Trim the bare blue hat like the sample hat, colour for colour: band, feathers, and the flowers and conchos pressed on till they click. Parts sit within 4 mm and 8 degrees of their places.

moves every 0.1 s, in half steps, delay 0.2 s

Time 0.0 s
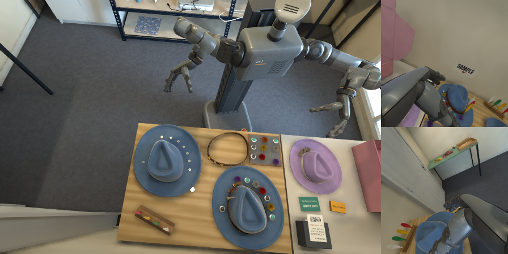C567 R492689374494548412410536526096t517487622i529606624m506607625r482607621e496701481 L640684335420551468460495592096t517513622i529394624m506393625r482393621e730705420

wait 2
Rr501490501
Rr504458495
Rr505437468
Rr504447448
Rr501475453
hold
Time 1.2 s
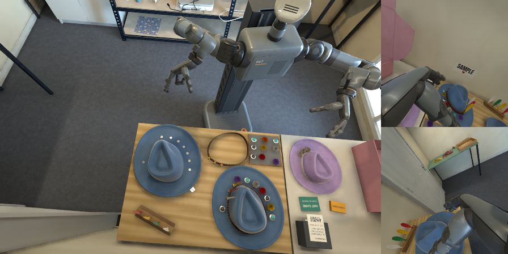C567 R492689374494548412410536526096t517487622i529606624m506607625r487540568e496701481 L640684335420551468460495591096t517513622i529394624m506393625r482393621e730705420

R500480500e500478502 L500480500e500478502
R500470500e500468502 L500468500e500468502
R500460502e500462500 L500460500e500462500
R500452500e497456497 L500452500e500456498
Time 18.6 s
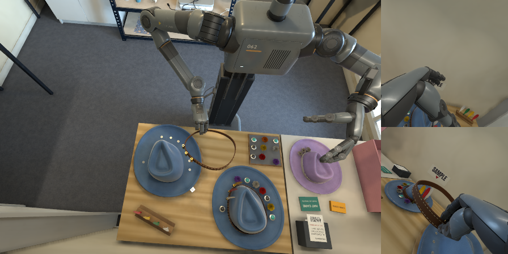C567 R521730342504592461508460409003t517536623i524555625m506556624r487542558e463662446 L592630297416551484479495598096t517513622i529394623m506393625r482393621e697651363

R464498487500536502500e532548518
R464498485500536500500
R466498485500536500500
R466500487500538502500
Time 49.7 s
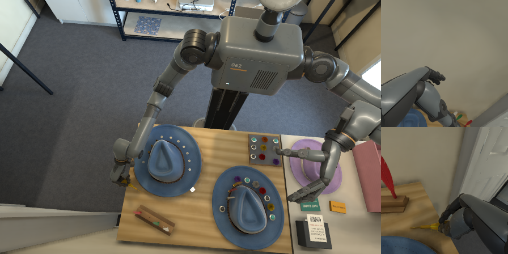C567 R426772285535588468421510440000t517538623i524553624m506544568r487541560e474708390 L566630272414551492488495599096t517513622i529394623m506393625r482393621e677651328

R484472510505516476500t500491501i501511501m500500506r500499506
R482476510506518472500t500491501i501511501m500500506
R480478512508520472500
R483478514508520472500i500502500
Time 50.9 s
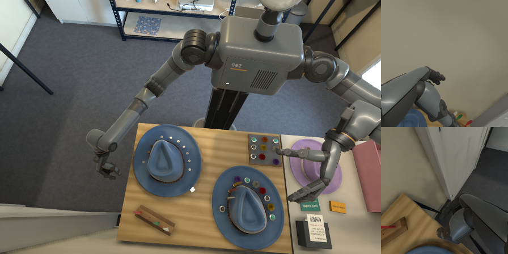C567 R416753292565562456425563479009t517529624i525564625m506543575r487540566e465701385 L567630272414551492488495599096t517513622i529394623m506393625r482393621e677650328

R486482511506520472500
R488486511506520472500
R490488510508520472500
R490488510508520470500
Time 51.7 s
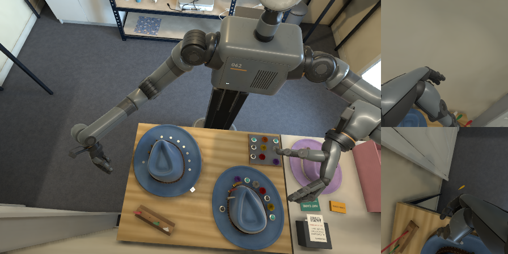C567 R411746296571538441456590505009t517529624i525564625m506543575r487540566e460697379 L567630272414551492488495599096t517513622i529394623m506393625r482393621e677650328

R494492510506520472500
R493490508506520472500
R493488508506520472500
R493488508506520472500
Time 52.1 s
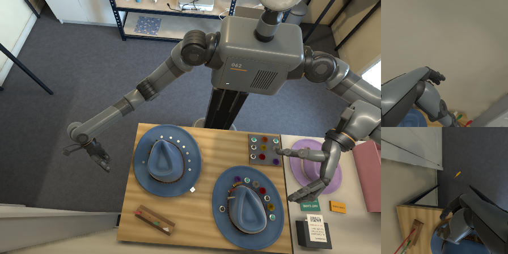C567 R410743297568525431481597516009t517529624i525564625m506543575r487540566e458695376 L567630272414551492488495599096t517513622i529394623m506393625r482393621e677650328

R493490508508520470500
R493490508508520470500
R496490509506520472500
R495490507506520472500
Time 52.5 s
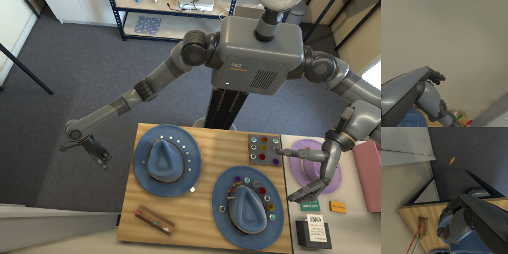C567 R408740299560514422506597523009t517529624i525564625m506543575r487540566e457692374 L567630272414551492488495599096t517513622i529394623m506393625r482393621e677650328

R495490507506520472500
R495490507505518476500
R497494507504512483500
R498496502503508487500
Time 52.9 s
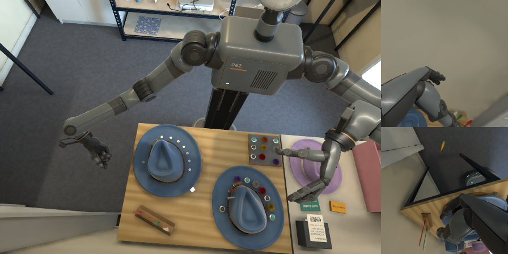C567 R406738300550507414530592525009t517529624i525564625m506543575r487540566e456692374 L567630272414551492488495599096t517513622i529394623m506393625r482393621e677650328

hold
hold
R500500502
R500506502e499508504 L500506500e500506500
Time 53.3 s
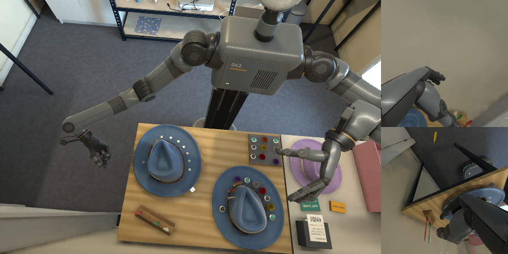C567 R406737300546505411539589525009t517529624i525564625m506543575r487540566e456692373 L567630272414551492488495599096t517513622i529394623m506393625r482393621e677650328

R500516502e498518502 L500518500e500518500
R500528500e500530500 L500528500e500530500
R500540498e500538500 L500538500e500538502
R500550498e500542498 L500550500e501546504
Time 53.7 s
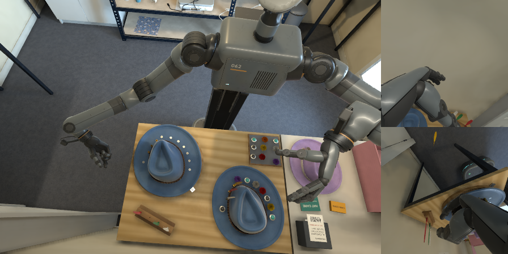C567 R406740301546505411538589525009t517529624i525564625m506543575r487540566e456695374 L567633272414551492488495599096t517513622i529394623m506393625r482393621e677654328

R500554500e499540496 L500554500e503550503
R500546500e500540498 L500546500e500544502
R500540500e500542500 L500540502e500540500
R500540500e500542502 L500540502e500542500
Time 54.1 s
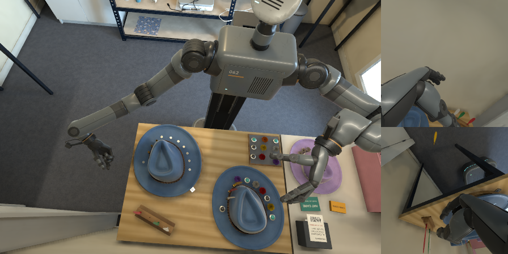C567 R406751300546505411539589525009t517529624i525564625m506543575r487540566e456704373 L567644272414551492488495599096t517513622i529394623m506393625r482393621e677664329

R500540500e500542502 L500540500e500542500
R500540500e500542500 L500540500e500542500
R500540500e502542500 L500540500e500540500
R500542500e500542500 L500542500e500542500
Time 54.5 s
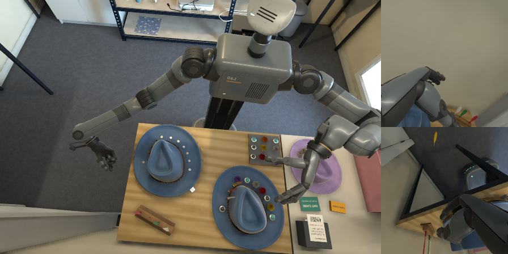C567 R406760300546505411538589525009t517529624i525564625m506543575r487540566e456713373 L567653272414551492488495599096t517513622i529394623m506393625r482393621e677673329

R500544500e500542500 L500544500e500544500
R500542502e500544500 L500542500e500542500
R500540500e502542500 L500540502e500542500
R500538500e500542502 L500538502e500540500
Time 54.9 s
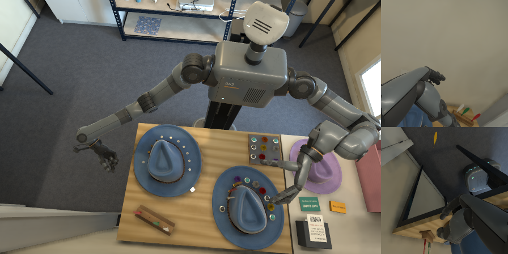C567 R406769300546505411538589525009t517529624i525564625m506543575r487540566e456723373 L566662272414551492488495599096t517513622i529394623m506393625r482393621e677683329

R500534500e501544504 L500534500e500538498
R500526500e503542503 L500526500e497532495
R500514500 L502514500e497522497
Le500506500
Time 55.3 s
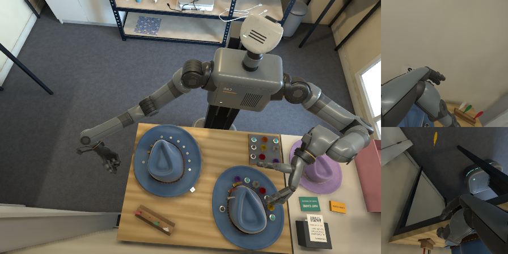C567 R406777300546505411538589525009t517529624i525564625m506543575r487540566e456732374 L566670272414551492488495599096t517513622i529394623m506393625r482393621e677691328

hold
R500500502
hold
hold
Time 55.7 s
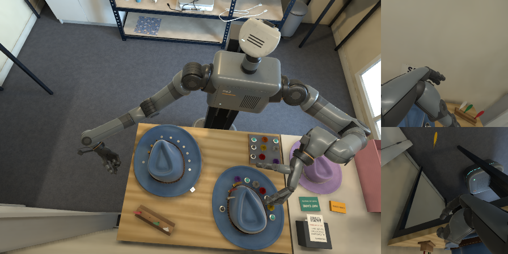C567 R406778300546505411538589525009t517529624i525564625m506543575r487540566e456733374 L567671272414551492488495599096t517513622i529394623m506393625r482393621e677692328

R498500500501498504500
R493496504501496512500 L500500500
R487492507502492520500
R485490507502488528500
R483490508503484532500
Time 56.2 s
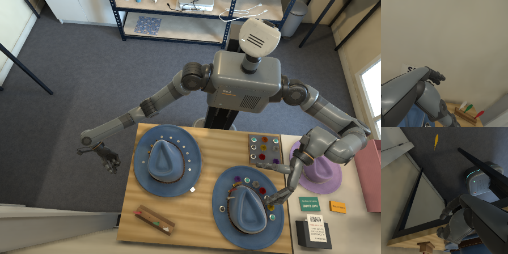C567 R405778301547507412534590526009t517529624i525564625m506543575r487540566e456733374 L567671272414551492488495599096t517513622i529394623m506393625r482393621e677692328

R484492510503484532500
R482490510503486532500
R483488508503486532500
R483488508503486532500
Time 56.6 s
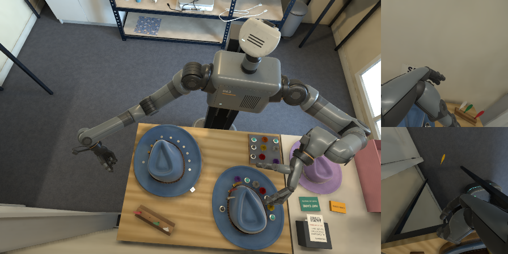C567 R401776303554522419507595530009t517529624i525564625m506543575r487540566e455733378 L567671272414551492488495599096t517513622i529394623m506393625r482393621e677692328

R483490508501486533500
R484490510501484533500
R483490508503484532500
R483490508503486532500
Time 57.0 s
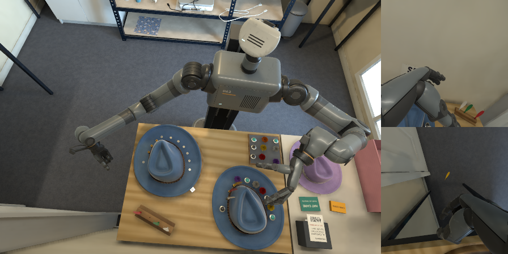C567 R397774305555537425479593531009t517529624i525564625m506543575r487540566e455733382 L567671272414551492488495599096t517513622i529394623m506393625r482393621e677692328

R484490510503486532500
R486492509503486532500
R485490507501486533500
R486490509501486533500
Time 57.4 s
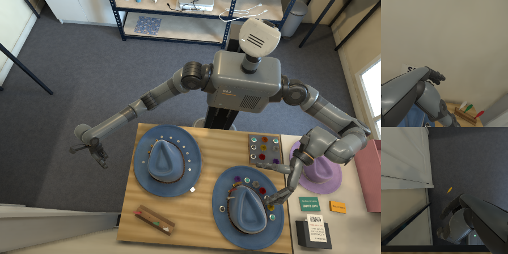C567 R393773307552552432454584529009t517529624i525564625m506543575r487540566e455734387 L567671272414551492488495599096t517513622i529394623m506393625r482393621e677692328

R484490510503486532500
R484490510503486532500
R486490509501484533500
R486492509501484533500
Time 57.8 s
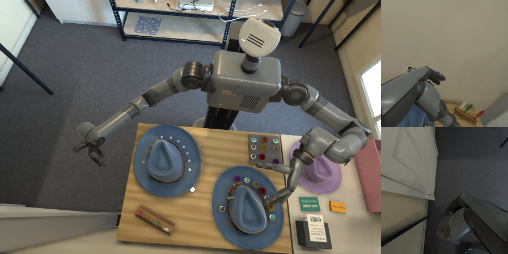C567 R389771309544565439431569524009t517529624i525564625m506543575r487540566e455734393 L567671272414551492488495599096t517513622i529394623m506393625r482393621e677692328

R485490507503486532500
R486490509503486532500e502496530
R486492509503486532500e505496532
R488492509501486533500e506498529
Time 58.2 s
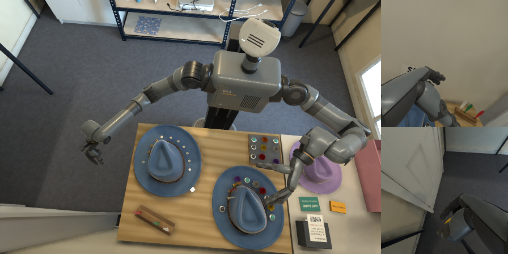C567 R386769312534576445414549515009t517529624i525564625m506543575r487540566e456734399 L567671272414551492488495599096t517513622i529394623m506393625r482393621e677692328

R488492509501486533500
R486492509502486530500
R488492509502486528500
R490494508501490524500
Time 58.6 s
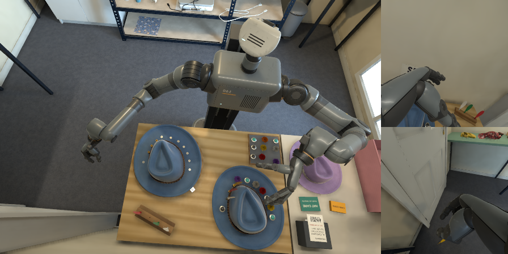C567 R383768314521583449404529507009t517529624i525564625m506543575r487540566e457734404 L567671272414551492488495599096t517513622i529394623m506393625r482393621e677692328

R493496506499494516500
R497500503500496508500
R498500500501498504500
hold
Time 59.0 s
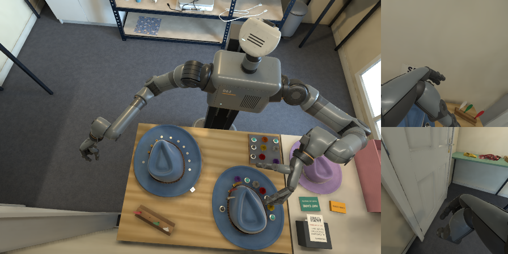C567 R380766315510586451401511499009t517529624i525564625m506543575r487540566e459734408 L567671272414551492488495599096t517513622i529394623m506393625r482393621e677692328

hold
R500496500
R502474502498502502500
R505446503497506505500
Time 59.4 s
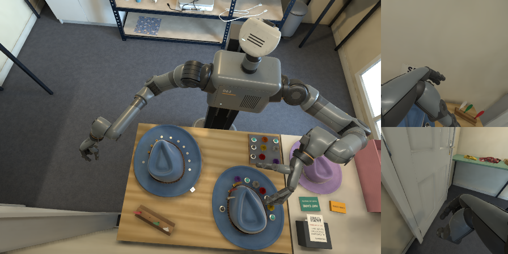C567 R380766315509587451400509498009t517529624i525564625m506543575r487540566e459734408 L567671272414551492488495599096t517513622i529394623m506393625r482393621e677692328

R507420503495508505500
R509402504495508507500
R509396504496508509500e485482507
R509394502496510509500e480478504
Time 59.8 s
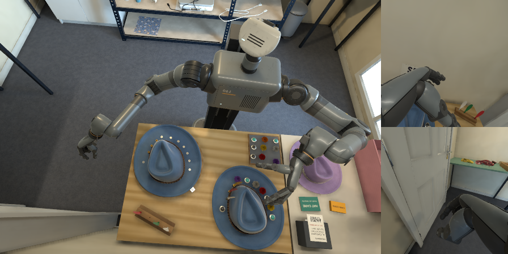C567 R380755316505586449400507502009t517529624i525564625m506543575r487540566e458733409 L567671272414551492488495599096t517513622i529394623m506393625r482393621e677692328

R509394502496510509500
R509394502496510509500
R509394504496508509500
R507394505495508507500e475472487
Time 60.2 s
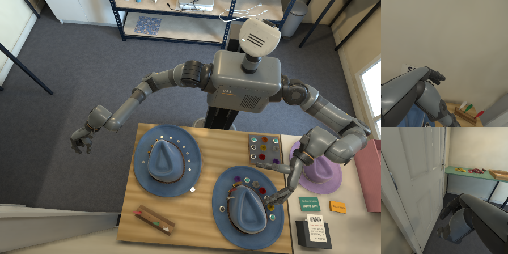C567 R382729316494584446401499510009t517529624i525564625m506543575r487540566e454729409 L567671272414551492488495599096t517513622i529394623m506393625r482393621e677692328

R507394503495510507500e470466484
R509394502496510509500e471464480
R509396504496510509500e471460478
R509394502496508509500 L500500500
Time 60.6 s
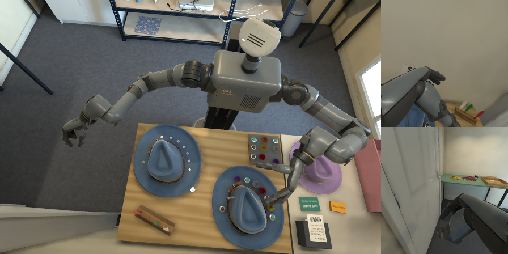C567 R383705317484581443402493517009t517529624i525564625m506543575r487540566e448722405 L567671272414551492488495599096t517513622i529394623m506393625r482393621e677692328

R509398502496508509500
R507408503495508507500
R505430503497506507500
R502454502497504505500e488472492
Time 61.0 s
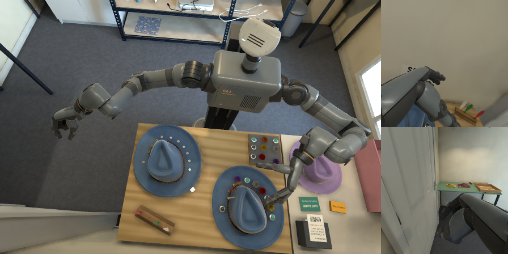C567 R385683318475578442404487524009t517529624i525564625m506543575r487540566e442713399 L567671272414551492488495599096t517513622i529394623m506393625r482393621e677692328

R502476502
R500492502500502500500
hold
hold
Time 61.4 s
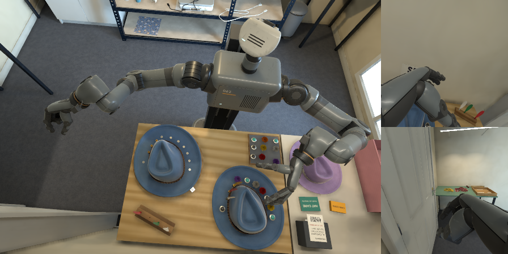C567 R386674318472576441405485527009t517529624i525564625m506543575r487540566e440709398 L567671272414551492488495599096t517513622i529394623m506393625r482393621e677692328

hold
B499500504
B498500511
B496500521
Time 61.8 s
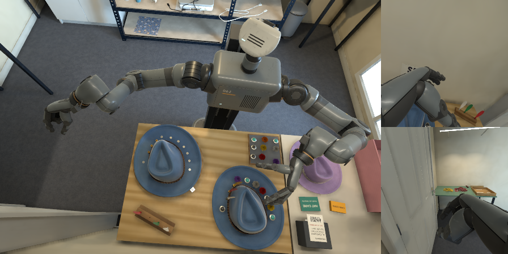C567 R385674318472576442405485527009t517529624i525564625m506543575r487540566e440709398 L567671272414551492488495599096t517513622i529394623m506393625r482393621e677692329

R502500500 B494500529
R503500497 L504500501 B493500536
R504498499 B491500543
R502498500 B490500550
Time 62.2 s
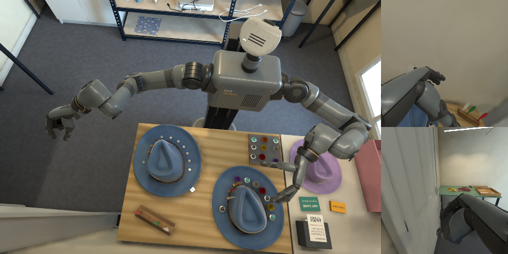C567 R390674310475576440404486522009t517529624i525564625m506543575r487540566e441709393 L573671274415551488483495598096t517513622i529394623m506393625r482393621e681692336

B489499556
L502498502 B487499562
R502500500 B486499566
B485499570
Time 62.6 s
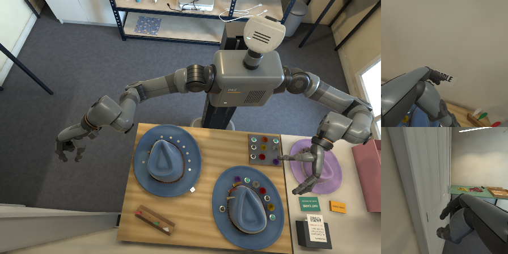C567 R408674286485576437401486506009t517529624i525564625m506543575r487540566e445709374 L595671282418551473466495594096t517513622i529394623m506393625r482393621e691692365

L500500502 B485499575
R500498500500498500500 B484499579
B483499581
B483499582
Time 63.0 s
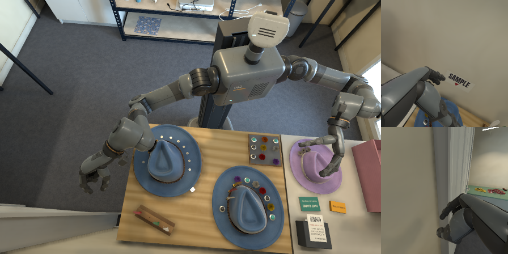C567 R437674261499576435402485484009t517529624i525564625m506543575r487540566e453709354 L620671298426551456447495584096t517513622i529394623m506393625r482393621e696692401

B483498583
B483498583
B483498581
B484498578
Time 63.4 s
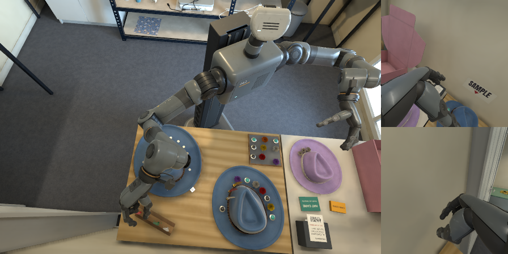C567 R470674243514576437409485462009t517529624i525564625m506543575r487540566e464709340 L641671319437551441429495571096t517513622i529394623m506393625r482393621e693692431

B484498576
B485499573
B485499569
B486499565
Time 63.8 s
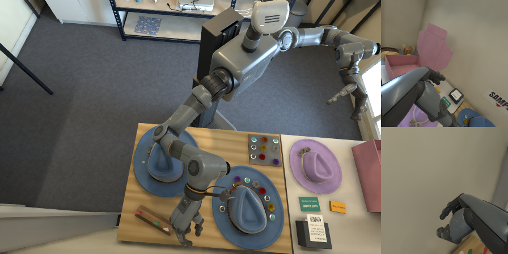C567 R516674231531576443422485439009t517529624i525564625m506543575r487540566e486709321 L660671350456551426413495549096t517513622i529394623m506393625r482393621e678692476

B488499560
B489499554
R500502498 B490499548
R498502498 L500500498 B492499541
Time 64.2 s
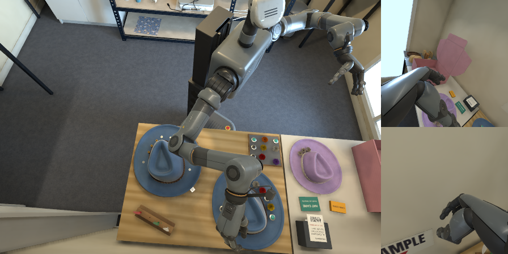C567 R550674230541576450435485425009t517529624i525564625m506543575r487540566e502709313 L668671375471551419405495531096t517513622i529394623m506393625r482393621e661692501

B493499533
R498500498 L500500498 B495499525
B496499518
R498500498500502500500 L499500496 B498499510
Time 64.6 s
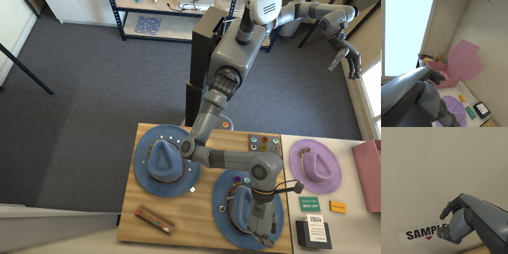C567 R570674233547576455445485418009t517529624i525564625m506543575r487540566e512709310 L670671391481551416402495520096t517513622i529394623m506393625r482393621e650692514

B498499503
B494499497
B486499493
R495498503 B478500487
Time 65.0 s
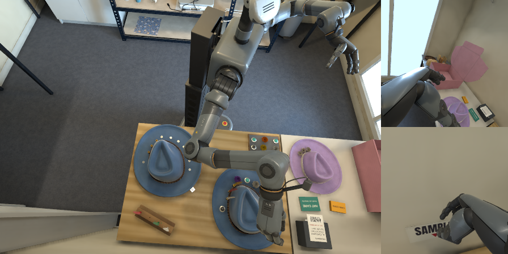C567 R574674234547576456446485417009t517529624i525564625m506543575r487540566e512709310 L670671394483551416402495517096t517513622i529394623m506393625r482393621e647692516

B470500480
B462501474
R492500500 L494498499 B455501472
B450501469
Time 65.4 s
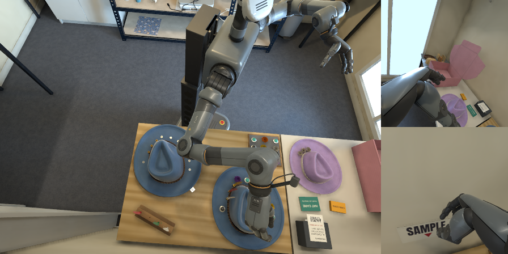C567 R562674237546576455444485418009t517529624i525564625m506543575r487540566e502709314 L662671395481551416402495519096t517513622i529394623m506393625r482393621e642692518

B444502467
B439503464
B436503463
B433503465
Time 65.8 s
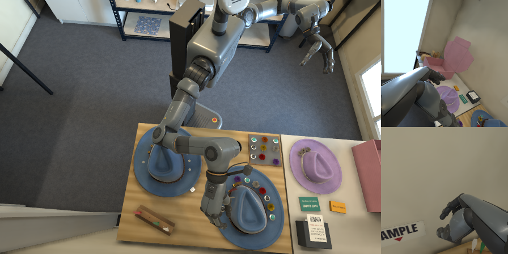C567 R521674248542576451437485424009t517529624i525564625m506543575r487540566e465709333 L635672396473551418404495528096t517513622i529394623m506393625r482393621e625692520

B431503465
B430503464
B431503465
B432503466
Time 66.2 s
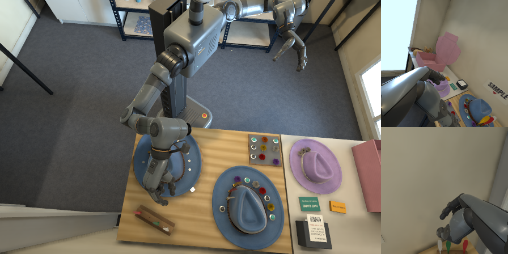C567 R475674266537576447429485431009t517529624i525564625m506543575r487540566e428709357 L604671401465551422408495538096t517513622i529394623m506393625r482393621e608692525

B434503468
B437503470
B441503473
B446502476
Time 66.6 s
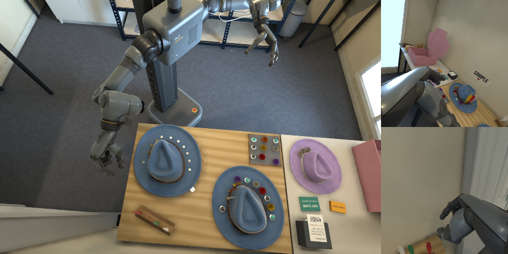C567 R436674286531576443423485438009t517529624i525564625m506543575r487540566e402709377 L577671408458551425412495547096t517513622i529394623m506393625r482393621e595692530

R504500499 B452502479
B459502482
R507500496 L506502499 B466502484
B473501489
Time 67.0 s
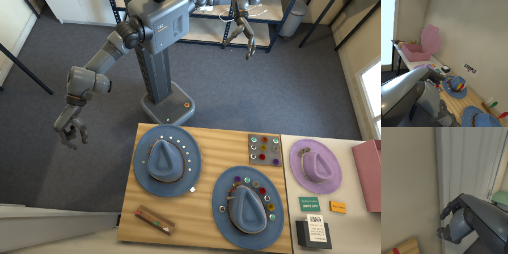C567 R403674307527576441418485444009t517529624i525564625m506543575r487540566e377709400 L554671417452551429416496554096t517513622i529394623m506393625r482393621e582692538

R503502497 B481501494
B490501497
hold
hold
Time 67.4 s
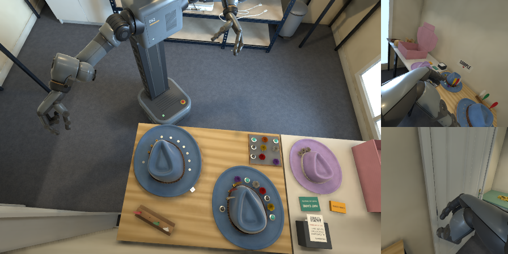C567 R387674319524576440416485448009t517529624i525564625m506543575r487540566e365709413 L542671423449551431418496557096t517513622i529394623m506393625r482393621e575692542

hold
hold
hold
R498498502
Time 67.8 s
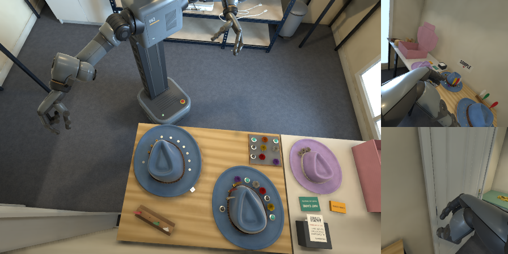C567 R388674319524576440416485448009t517529624i525564625m506543575r487540566e365709414 L543672423449551431418495557096t517513622i529394623m506393625r482393621e575692543

hold
hold
hold
hold
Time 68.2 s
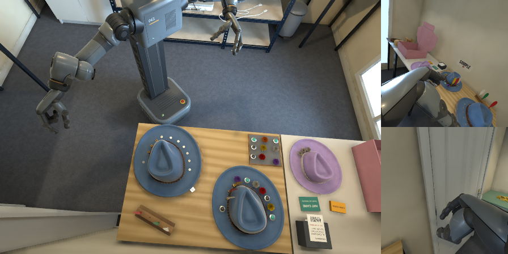C567 R387674319524576440416485448009t517529624i525564625m506543575r487540566e365709414 L542671423448551431418495558096t517513622i529394623m506393625r482393621e575692542

hold
R500504500 L500504500
R500512500e500512500 L500512500e500512500
R500520500e500522500 L500520500e500522500
